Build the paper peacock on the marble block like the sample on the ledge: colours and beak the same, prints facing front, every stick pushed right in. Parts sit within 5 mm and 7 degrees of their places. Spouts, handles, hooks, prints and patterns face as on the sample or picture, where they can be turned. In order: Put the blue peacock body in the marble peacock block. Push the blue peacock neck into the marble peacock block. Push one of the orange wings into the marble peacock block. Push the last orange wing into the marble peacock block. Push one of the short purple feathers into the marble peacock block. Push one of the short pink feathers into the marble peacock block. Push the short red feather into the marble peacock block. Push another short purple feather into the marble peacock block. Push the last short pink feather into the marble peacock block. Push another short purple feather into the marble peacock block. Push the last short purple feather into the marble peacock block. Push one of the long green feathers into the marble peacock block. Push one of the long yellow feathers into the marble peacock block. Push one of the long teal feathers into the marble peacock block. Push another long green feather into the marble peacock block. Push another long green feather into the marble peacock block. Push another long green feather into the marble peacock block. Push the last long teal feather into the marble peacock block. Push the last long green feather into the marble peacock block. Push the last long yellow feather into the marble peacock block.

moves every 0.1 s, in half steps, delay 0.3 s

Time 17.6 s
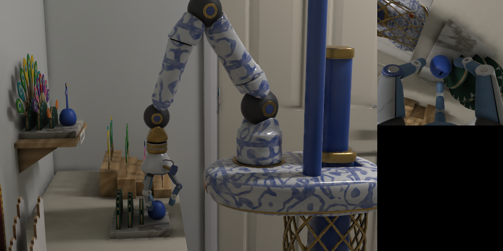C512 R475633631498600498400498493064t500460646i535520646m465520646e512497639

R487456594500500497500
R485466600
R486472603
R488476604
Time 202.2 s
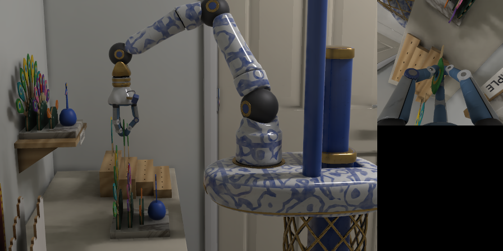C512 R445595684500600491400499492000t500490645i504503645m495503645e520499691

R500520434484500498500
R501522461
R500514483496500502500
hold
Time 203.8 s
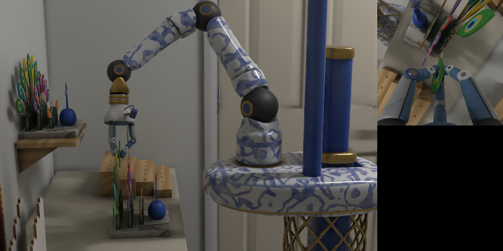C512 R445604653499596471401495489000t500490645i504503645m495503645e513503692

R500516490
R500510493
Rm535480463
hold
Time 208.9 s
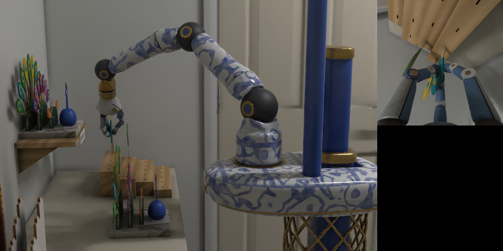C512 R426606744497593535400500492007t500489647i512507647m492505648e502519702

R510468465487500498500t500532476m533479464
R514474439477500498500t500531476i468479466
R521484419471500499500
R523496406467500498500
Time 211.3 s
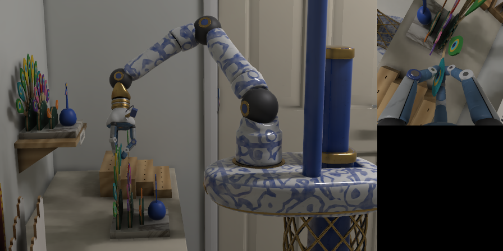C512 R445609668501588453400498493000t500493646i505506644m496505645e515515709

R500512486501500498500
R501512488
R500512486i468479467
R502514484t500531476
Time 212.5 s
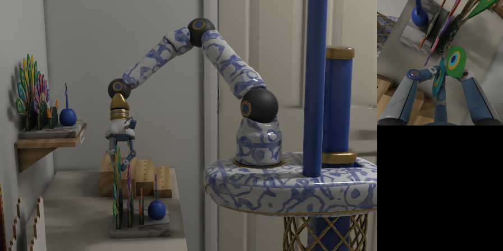C512 R445616660502589455400499493000t500493646i505506644m496505645e509516706

R501502496t500517490i481488486m519487485
R500500497t500499500i499500500m501500500
R497498500i501500500m499500500
R496496502t500499500i501501500m499500500
R498488513t500499499i501500499m499501499
R496474529t500499499i501501499m499501499
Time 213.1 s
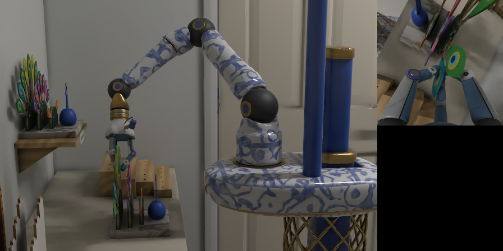C512 R445616660502589455400499493001t500491646i506506645m494506646e509516706

R495458548502500501500t500491500i508504501m492504500
R495448563504500501500t500483500i514506502m486506501
R493452579514500500500m487505501
R490460591526500501500t500492500e516476484
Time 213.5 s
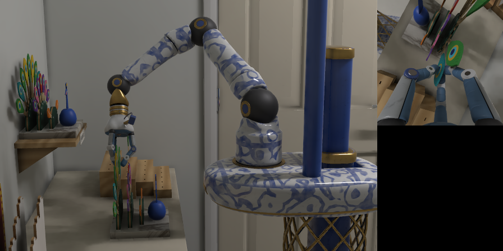C512 R444612664502589455400499493006t500489646i508507644m493507645e511516707

R489468595533500502500m496501500e509476480
R491476596538500502500e505478476
R492482597538498502500t500501500i501500500m499500500
R494484599538498502500
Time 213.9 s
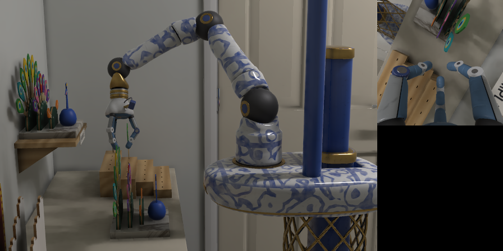C512 R442602682501595468400498493034t500473646i521513646m480512646e516511705

R493486603538500502500
R493488603539500503500
R494488601539500503500
R494490601538500502500e493500495
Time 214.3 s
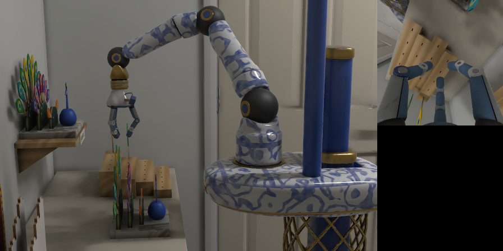C512 R441598705499600494400499492035t500474646i522513646m479513646e517507701

R494490601538500502500e491504499
R496492603539500503500e491502496
R497494598539500503500
R496496588535500503500
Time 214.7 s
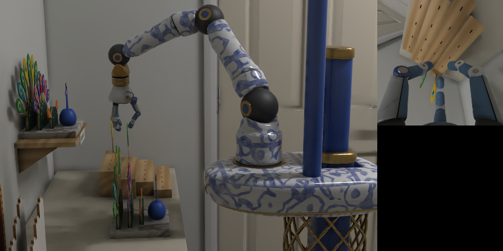C512 R440596728498598520400500492035t500474646i522513646m479513646e516506699

R498498565526500501500
R498500540519498501500
R499500519
hold
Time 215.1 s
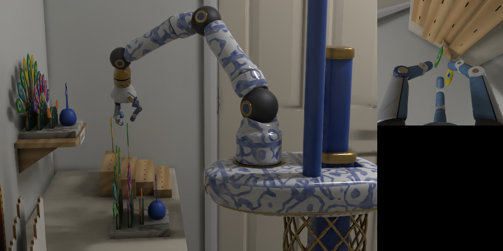C512 R439594748497590544400500492035t500474646i522513646m479513646e514507699

hold
hold
R500516500t500504500i496498500m504498500
R499532502
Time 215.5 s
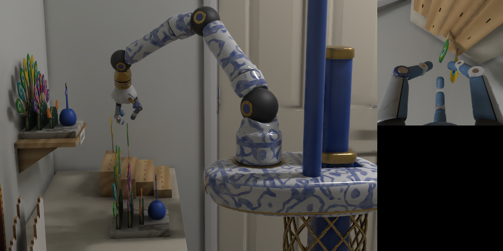C512 R439594752496587549400500491035t500474646i522513646m479513646e513507698

R499542502t500504500i496498500m504498500
R500546500t500504500i496497500m504498500
R502548501t500504500i496497500m504498500
R502546501t500504500m504497500e488518514
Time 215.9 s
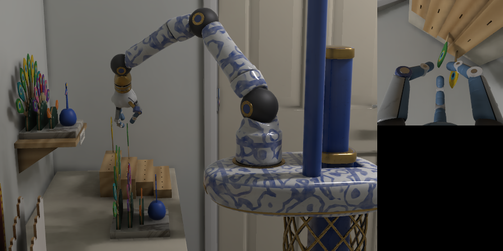C512 R439599752496587550400500491028t500478646i519512646m481511646e512508699

R501538498t500504500i496498500m504497500e492516511
R502524501t500504500i496498500m504497500
R502512501t500504500i496498500m504498500
Rt500504500i496497500m504498500
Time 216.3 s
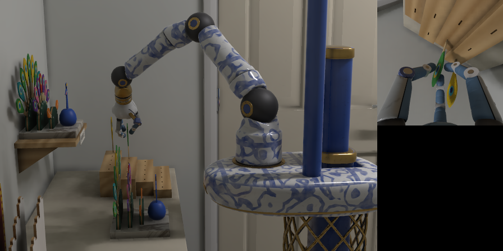C512 R439609752496587549400500491019t500482646i515509646m485509647e509512701

R501500498t500504500i496497500m504498500
Rt500504500i496497500m504497500
Rt500504500i495497500m505497500
R502496501t500499500i499500500m505497500
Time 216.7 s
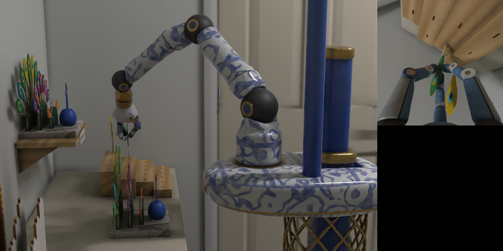C512 R439611752496587549400500491009t500487646i511506647m490506647e508513702

R500482500t500512493i485491490m515491490
R501468498t500524484i472483475m527483475
R501458496498500499500t500533475i464479461m534479461
R501454488493500500500t500531477i465480463m534480462
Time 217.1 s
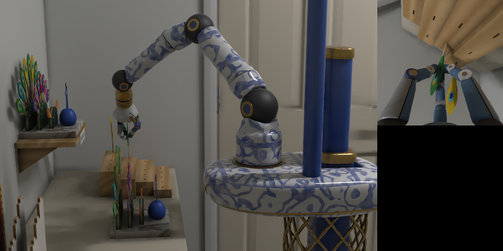C512 R440611752496587549400500491004t500488647i508505647m493504648e508513702

R498454469483500500500i466480464
R497456449474500499500t500530478m533480463
R497466434468502497500
R498474423463500496500e515498513
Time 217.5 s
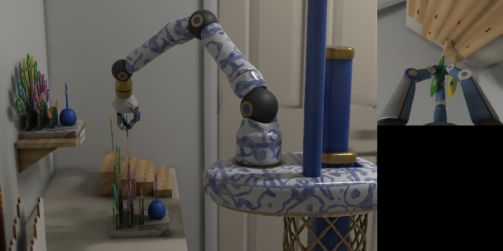C512 R440602750496589546400500491000t500491645i505503645m496503645e511510700

R500484414461500497500
R500494410460500498500
R501504405461500497500
R503514402461500497500
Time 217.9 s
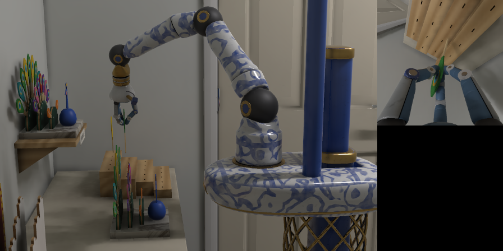C512 R439595735497597524400499492000t500491645i505503645m496503645e515507700

R506526401461500497500
R507534400461500497500e501520526
R509544404461500497500
R510552409461500497500
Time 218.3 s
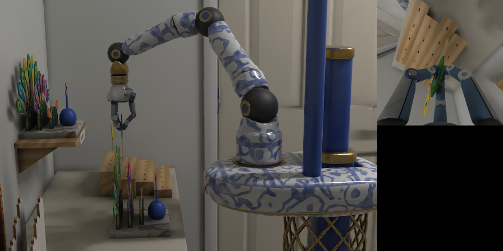C512 R440596713499600496400498492000t500491645i505503645m496503645e516508702

R510558416461500499500
R510560424461500499500
R512560435462502498500
R511558444467500498500
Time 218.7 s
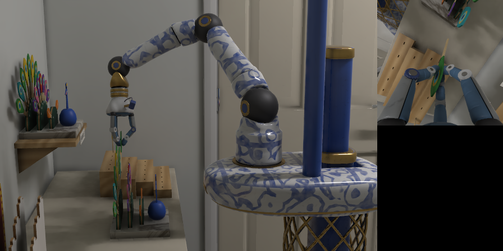C512 R441606692501595469400498492000t500491645i505503645m496503645e516513708

R507544459477500498500
R504526473487500498500e493534520
R502512484
hold
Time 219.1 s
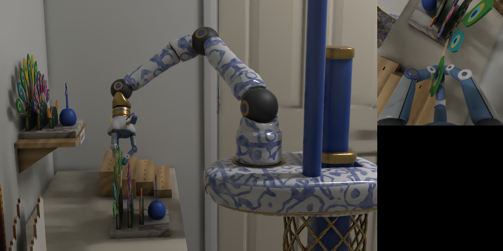C512 R443618678502584446400497493000t500491645i505503645m496503645e513524716

hold
hold
R502506494500502503500
R502512487
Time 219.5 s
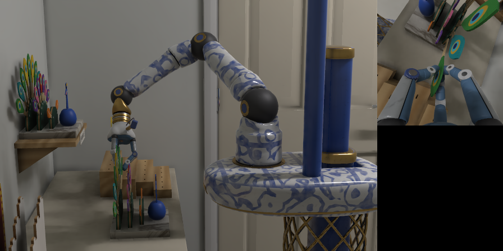C512 R444620675502582443400498493000t500491645i505503645m496503645e512528718

R502512484502502501500
R500510483
R500508483
R502508484
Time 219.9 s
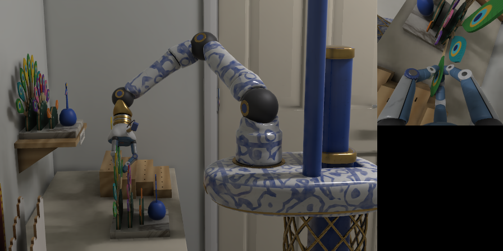C512 R444622673501582443400496494000t500491645i505503645m496503645e513528719

R503508482i466480465
R501508478
R501508478
R502510480
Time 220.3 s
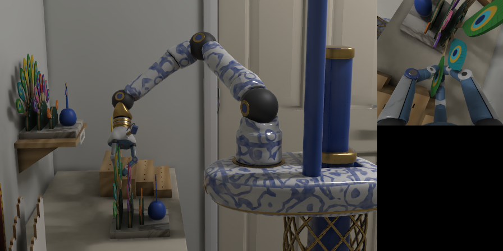C512 R444624671500583444400496495000t500491645i505504645m496503645e511528718

R501510481
R501508481
hold
hold
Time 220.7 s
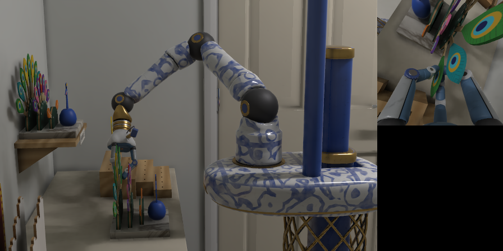C512 R444625667500583444400496494000t500491645i505504645m496503645e510528717

hold
R499502494t500516490i480488485m520488484
R500500497t500501500i499500500m501500500
R498500499t500499500i501500500m499500500
R496498502t500499500i501500500m499500500
R495492514t500499499i501500499m499500499
R496484529t500498499i501501499m499501499
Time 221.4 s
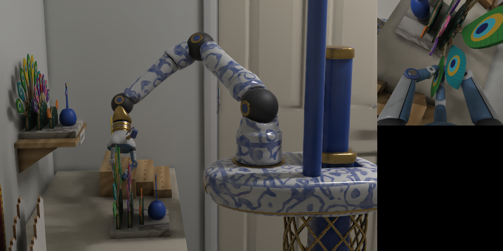C512 R444626666500583444400497494001t500490646i506505645m495505646e509528717

R496476547t500491500i508505500m491505500
R496472558502500501500t500484500i513507501m486507501
R495472570509500501500t500487501m487507501
R493474576517500500500t500495501i509504501e511484495
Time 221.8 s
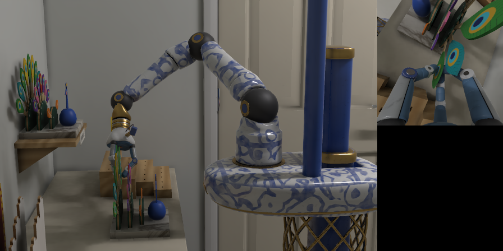C512 R443623671500583444400497494005t500487645i508505645m493505645e510528717

R487474584524500500500
R481470589530500499500m498501500
R475466590534500500500
R471464590536500501500
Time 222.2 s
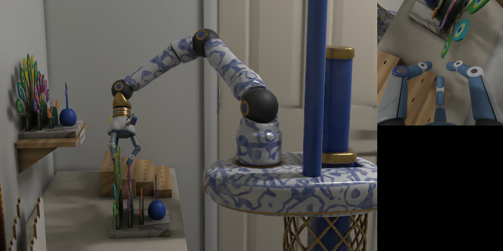C512 R442618686500587451400496494033t500474646i520512646m480512646e514525718

R469464588535498503500
R468462587535498503500
R467462585536500501500e479496481
R467460585536500501500
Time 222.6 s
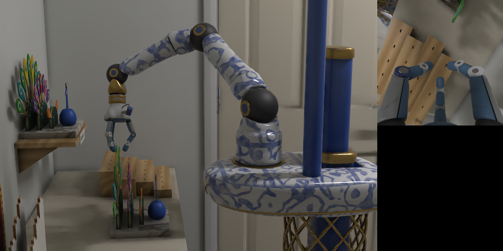C512 R436611707499596474400498493034t500475647i522512646m478513646e512520712

R468460587536500501500
R469460586535500503500
R473460586535500503500
R478462587533500502500
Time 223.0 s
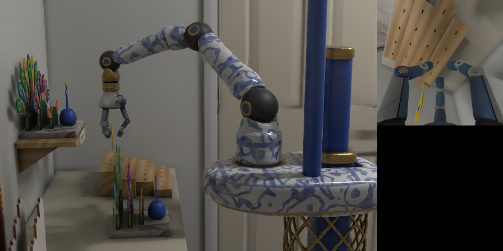C512 R430602727499600498400498492034t500475647i522512646m478513646e508520708

R483464586532500500500
R487468581529498501500
R493478561522498501500
R498488540514500500500
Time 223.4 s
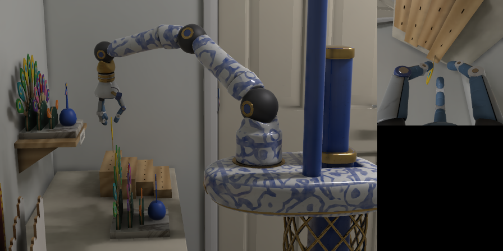C512 R425594746498598522400499492034t500475647i522512646m478513646e502521705

R499494522509500501500
hold
R500500500
hold
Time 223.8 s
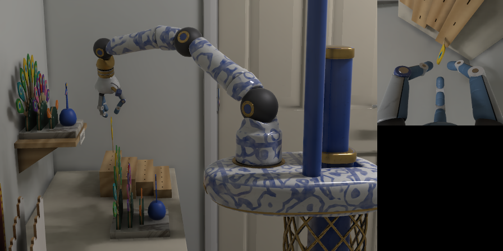C512 R424589759498594535400500492034t500475647i522512646m478513646e500524705

R500504500t500503500i498499500m502499500
R500516500t500505500i496498500m504497500
R498530499t500505500
R500540497t500505500i496498500m504497500e502510511
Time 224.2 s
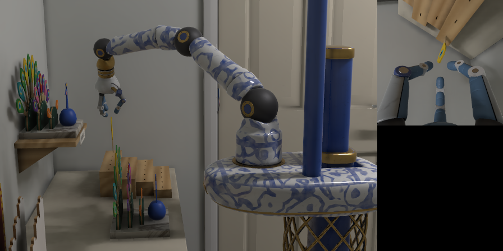C512 R423589759497593536400500492034t500475647i522512646m478513646e500523704

R501546498t500505500i496498500m504498500
R502548501t500505500i496498500m504498500
R503546500t500505500i496498500m504498500
R503536500t500505500i496498500m504498500
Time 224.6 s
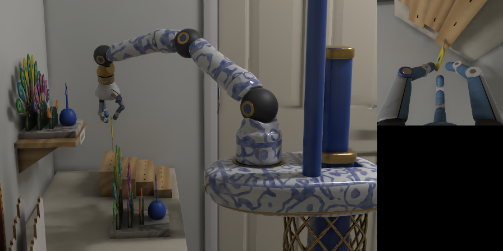C512 R423596759497593536400500492024t500481647i518510646m482510646e500525706

R502524501t500505500i496498500m504498500
R500512500t500505500i496498500m504497500
R501504498t500501500i496497500m504497500
Ri496497500m504497500
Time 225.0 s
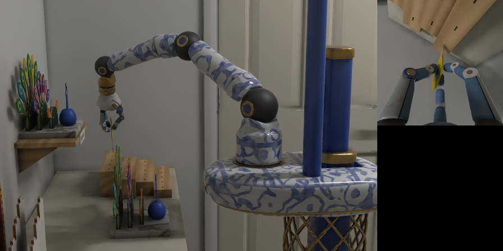C512 R424605759497593536400500492013t500487647i513508646m487508647e499527707

Ri496497500m505497500
R500500500i495497500m500500499
R502496501i495497500
R502482501t500507497i493496496m508495496
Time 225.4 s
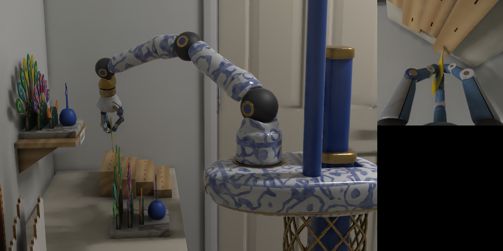C512 R424606759497593536400500492007t500488647i509506647m491505647e499527707

R501468498t500520489i479487483m524486484
R502460494t500531478i468481467m535479468
R502458487498500499500t500532476i465479461m536479462
R504452463493500500500t500532476m536479462
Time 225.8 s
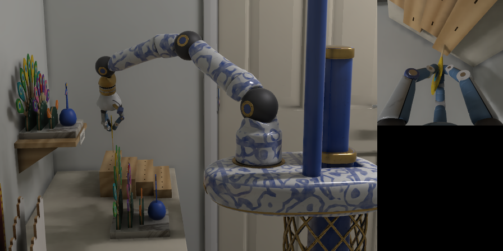C512 R424604759497593536400500492002t500489647i505504647m493504646e499527707

R508446440490500500500
R509446421490500500500t500531477m535479463
R505448410488500499500e519460474
R502454404488500499500e517466473
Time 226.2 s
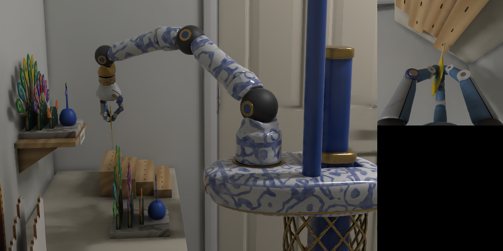C512 R425594753497594533400500492000t500491646i505503646m496504645e501522705

R502458401488500499500e514468470
R501462398488500499500e510470468
R502466396488500499500e509472467
R502472396491500499500e509474467
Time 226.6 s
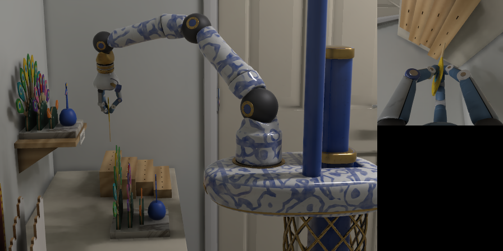C512 R426583733497597526400499491000t500491646i505503646m496504645e506513699

R502476394491500499500
R504482395491500499500
R506486394491500499500
R511492395493500500500
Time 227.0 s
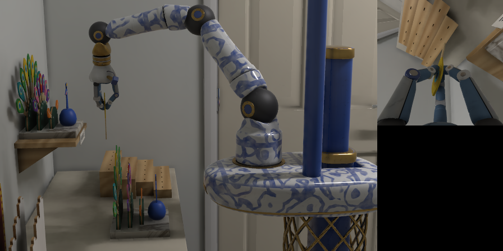C512 R426576710497598519400498491000t500491646i505503646m496504645e508506691

R514498394493500500500
R516504394493500500500e507486476
R521510397493500500500
R529520400493500500500
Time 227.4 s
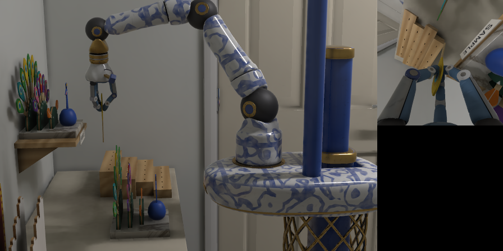C512 R428574687497599514400498491000t500491646i505503646m496504645e510501683

R534528404
R540536408496500499500
R545544416496500499500
R548550429
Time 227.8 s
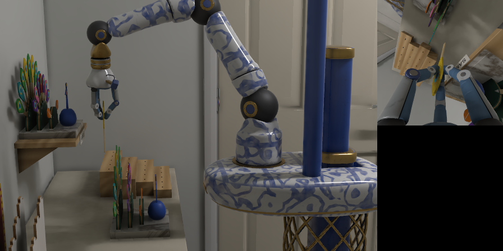C512 R433577664497599510400497491000t500491646i505503646m496504645e512498677

R546554442497500500500
R532546462e500500497
R517534480
R506518492
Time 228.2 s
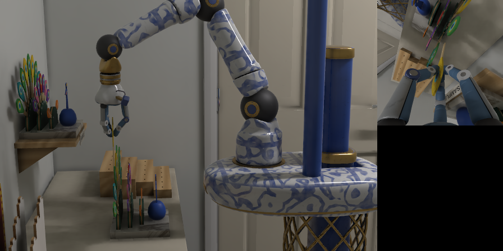C512 R443588647497600508400498491000t500491646i505503646m496504645e515495671

R502506497498500499500
R500500500
hold
hold
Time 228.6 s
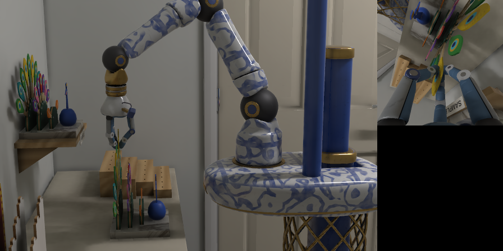C512 R446594643497600507400497492000t500491646i505503646m496504645e514495670

hold
R500506500500504500500
R500512497500506500500
R499518494500504500500
R502520494
